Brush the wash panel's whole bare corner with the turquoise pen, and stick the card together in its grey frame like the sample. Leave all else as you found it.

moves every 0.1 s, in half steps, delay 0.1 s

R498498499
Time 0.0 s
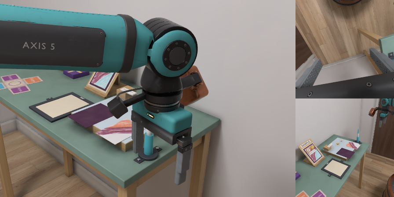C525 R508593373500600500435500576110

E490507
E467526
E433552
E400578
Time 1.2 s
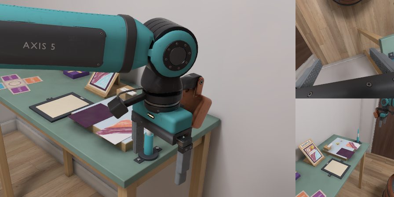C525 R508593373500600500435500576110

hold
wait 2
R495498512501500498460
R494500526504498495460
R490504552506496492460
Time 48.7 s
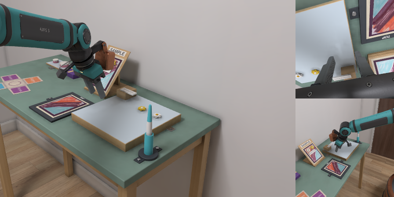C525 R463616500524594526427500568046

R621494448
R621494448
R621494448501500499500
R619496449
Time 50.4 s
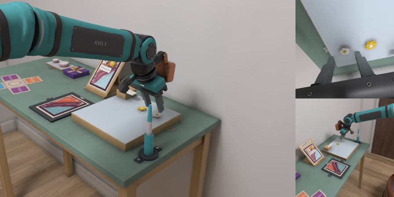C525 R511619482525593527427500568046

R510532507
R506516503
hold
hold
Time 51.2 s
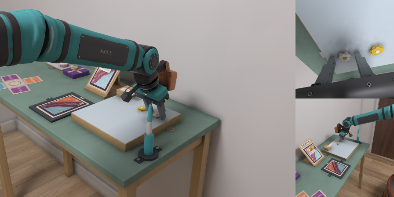C525 R513626484525593527427500568035

hold
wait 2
R497488500
R493476501
R477460508
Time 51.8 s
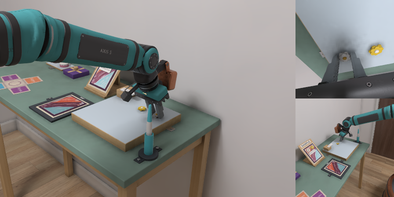C525 R512626484525593527427500568027

R457454518
R429462533
R405478544
R389490551
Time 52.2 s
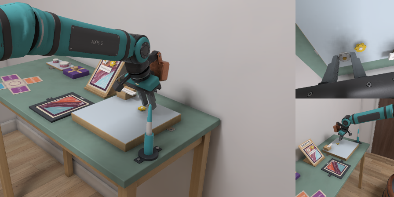C525 R504619488525593527427500568027

R382496552
R381498554
R381500554
R381500554
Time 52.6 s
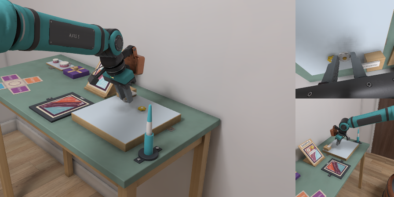C525 R483619498525593526427500568027

R382500552
R382500552
R383500554
R382500555
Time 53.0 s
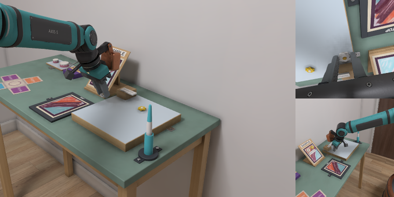C525 R462619508525593526427501568027

R383500554
R388506550
R395516546
R409534541
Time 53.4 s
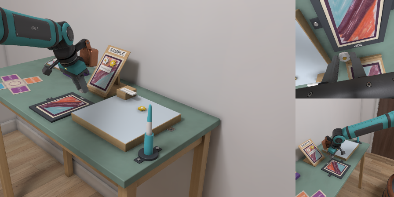C525 R442620518525593526427500568027

R427544533
R451544521
R473538509
R490522501
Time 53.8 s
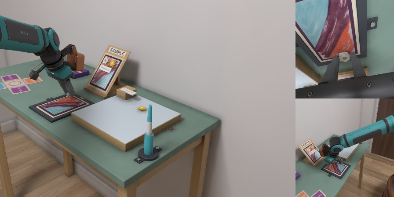C525 R430628523525593526427500568027

hold
hold
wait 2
R501500499
R501502499
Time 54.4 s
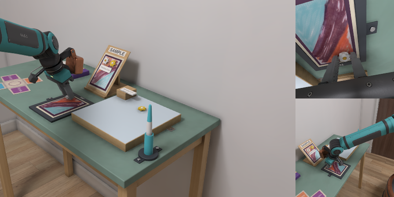C525 R429630524525593527427500568027

R501506499
R499504499
R499502499
hold
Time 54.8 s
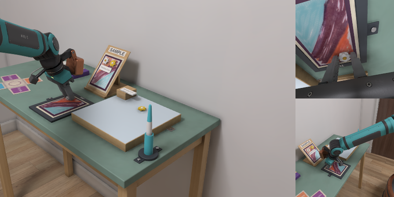C525 R429631524525593527427500568027

R500498497
hold
hold
R500498497500500500509
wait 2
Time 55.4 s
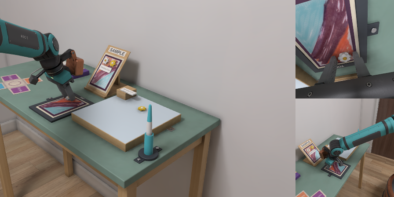C525 R429632524525593527427500568036

hold
R500488497
R500474497
R500468497
R499474499
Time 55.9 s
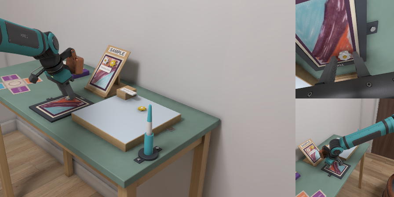C525 R429630524525593526427500568036

hold
hold
R500498497
hold
R500496497500500500464
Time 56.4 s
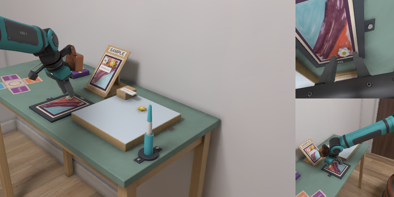C525 R429628524525593527427500568036

R500496497
hold
hold
hold
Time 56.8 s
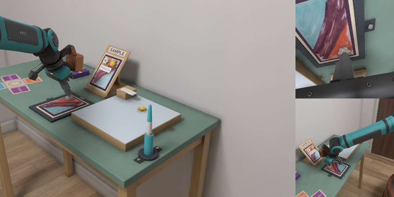C525 R429628524525593526427500568000

hold
R499500496
R497506494
R496512493
R497516494
R499514496
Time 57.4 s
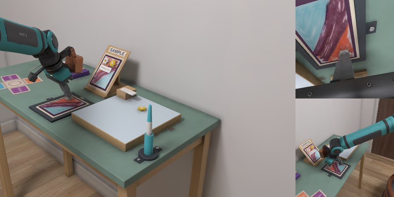C525 R429630523525593526427500568000

hold
R500508497500500500500
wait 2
R500502497
R500498497
R500488497
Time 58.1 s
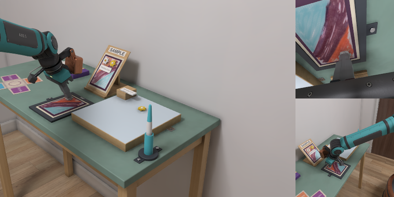C525 R429630523525593527427500568000

R500480497
R502470496
R509464492500500500540
R529452484500500500540
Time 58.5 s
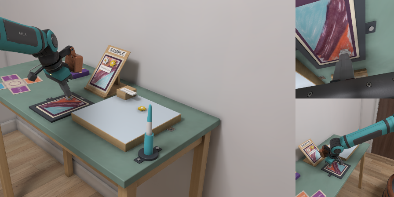C525 R429628523525593527427500568000

R551444475500500500540
R578448463500500500523
R595460456
R608476449
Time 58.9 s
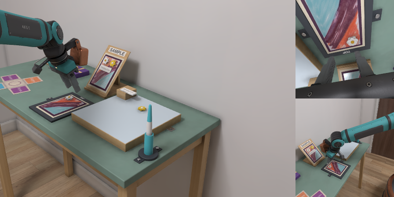C525 R436619520525593527427500568046

R614486446
R614494447
R614494447
R614494447
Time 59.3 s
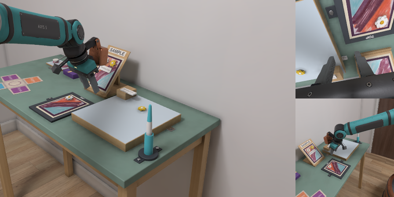C525 R456617511524593527427500568046

R614494447
R614494447
R613496448
R607494451
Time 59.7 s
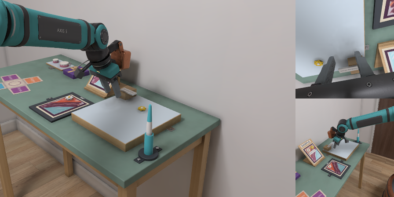C525 R476616502524593527427500568046

R595496456
R572494466
R548496475
R523496487501500499500
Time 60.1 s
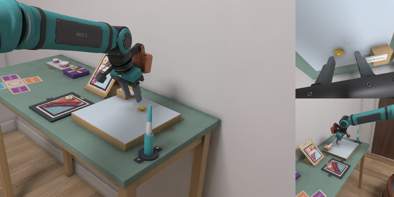C525 R495616494524593527427500568046

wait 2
R500496497
hold
R501498499
R504508502
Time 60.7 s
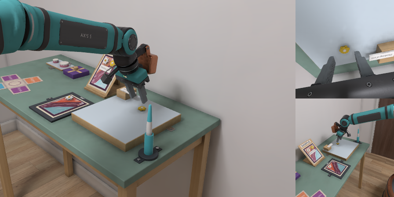C525 R497616493525593527427500568046

R507522505
R511536509
R514544512
R514542512
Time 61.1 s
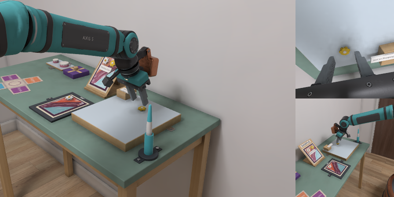C525 R498619494525593527427500568046

R510532507
R506516503
R501504499
hold
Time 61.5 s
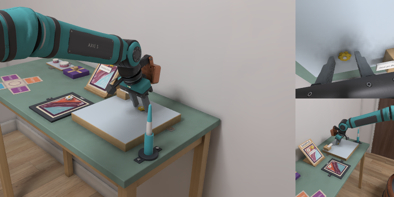C525 R500626496525593527427500568046

hold
R500496497500500500479
hold
hold
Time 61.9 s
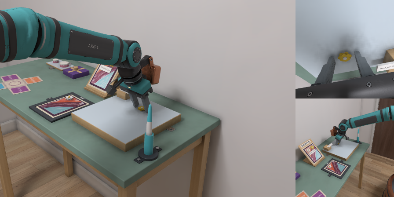C525 R500626496525593527427500568043

R500498497
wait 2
R499488499
R494478500
R477462505
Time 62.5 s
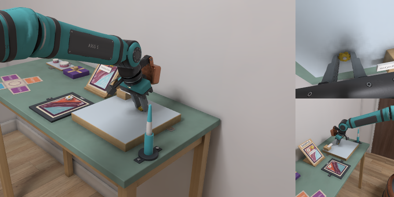C525 R500626496525593527427500568027

R457454512
R430460521
R407474529
R390490534
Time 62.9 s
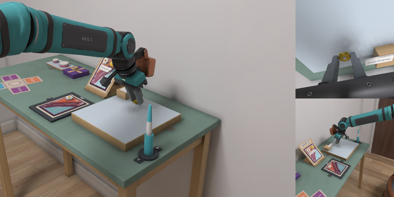C525 R493619498525593527427500568027

R381498536
R378500536
R378500536
R380500538
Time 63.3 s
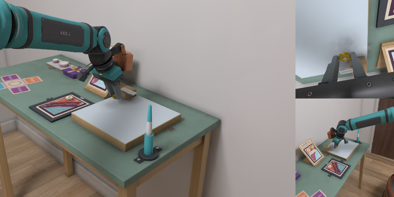C525 R470619505525593527427500568027

R381502536
R387510534
R395520531
R410534526
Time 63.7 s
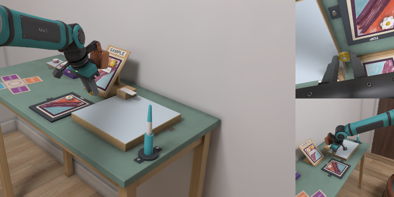C525 R450620512525593527427500568027

R427544521
R453544514
R474536507
R492522500
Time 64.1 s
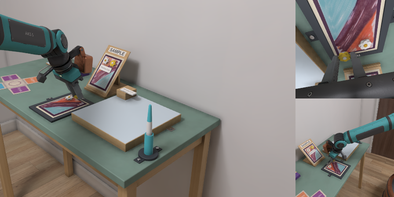C525 R438627516525593527427500568027

R497508497
hold
hold
hold
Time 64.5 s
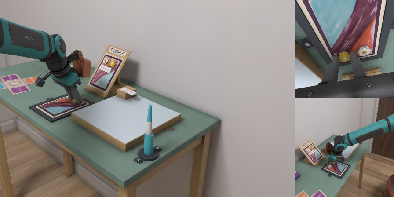C525 R437630516525593527427500568027

R499500499
R499502499
R499506499
R499506499
hold
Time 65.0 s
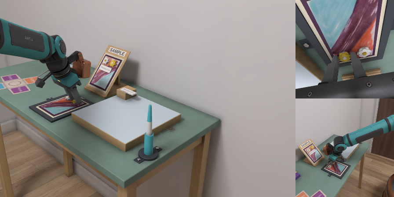C525 R437631516525593527427500568027

hold
R500498497500500500509
hold
R500494497
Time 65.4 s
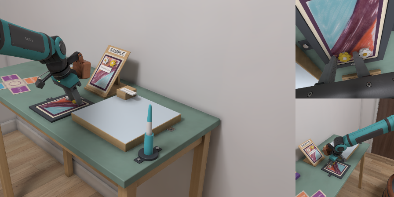C525 R437632516525593527427500568036

R500480497
R500468497
R500470497
hold
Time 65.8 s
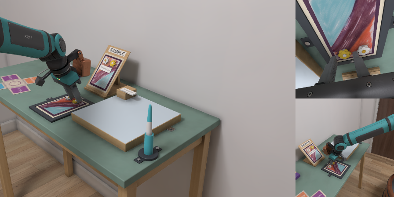C525 R437629516525593527427500568036

hold
hold
hold
R499496499500500500464
hold
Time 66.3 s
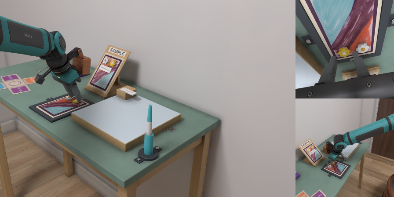C525 R437628516525593527427500568036

hold
R500498497
hold
R497504494
R496510493
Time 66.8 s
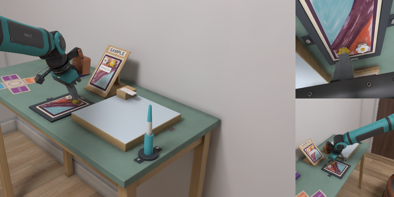C525 R437628516525593527427500568000

R496514493
R497514494
R499510499
hold
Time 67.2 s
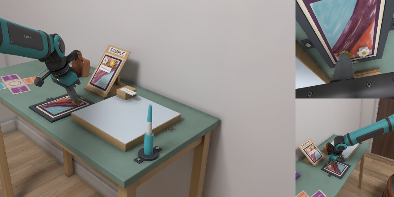C525 R436630516525593527427500568000

hold
R500502497
R500496497
R500488497
R501478499
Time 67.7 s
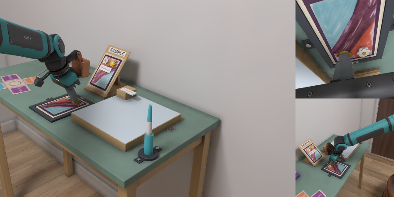C525 R436630516525593527427500568000

R501468499
R506462497501500499540
R516444496500500500540
R530426497500500500540
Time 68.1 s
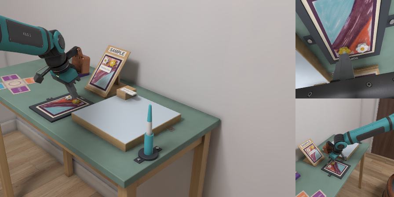C525 R437626516525593527427500568001

R554414497500500500540
R575420496501502499540
R599442496501502499521
R615466497
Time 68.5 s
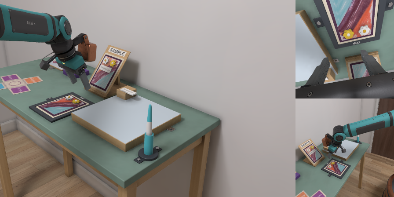C525 R445613515525593527427500568081

R622486496
R625492496
R616492495501500499500
R604492494
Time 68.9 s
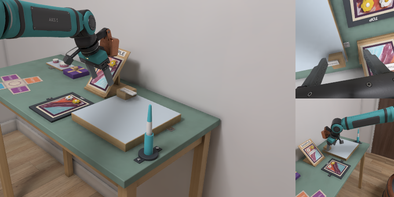C525 R466609515525593527427500568082

R578494496
R551496496
R526496498
hold
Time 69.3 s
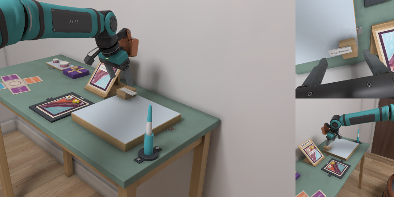C525 R481609515525593527427500568082

hold
hold
R506508497
R511520500
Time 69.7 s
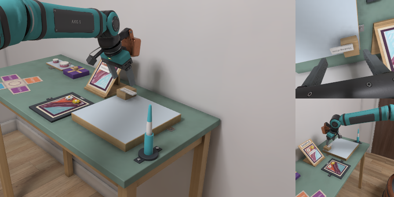C525 R482608515526593527427500568082

R518538502
R521546505
R520542506
R513532505
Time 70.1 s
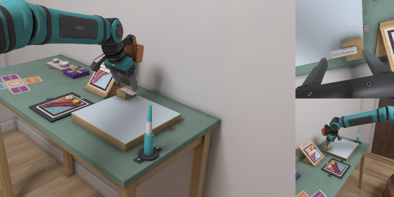C525 R486615516526593527427500568082

R506516503
hold
hold
R500496497500498500480
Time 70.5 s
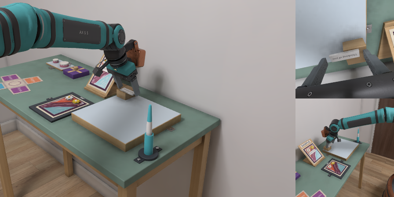C525 R487619517526593527427500568082

hold
hold
hold
hold
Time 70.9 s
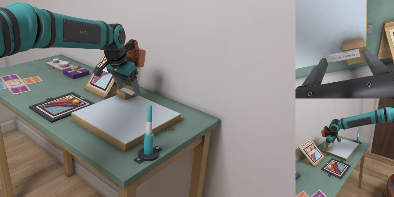C525 R487619517526593528426500568082

hold
hold
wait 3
R496488498
R490478498
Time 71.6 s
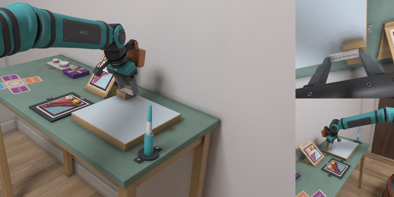C525 R487619517526593528426500568065

R466470496
R439470496
R407482493
R386498494
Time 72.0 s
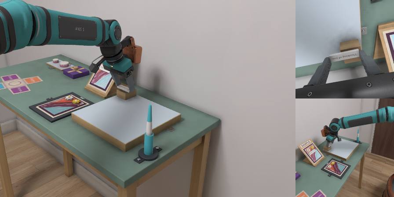C525 R480614516526593528426500568065

R374512493
R370514495
R370516494
R371516493
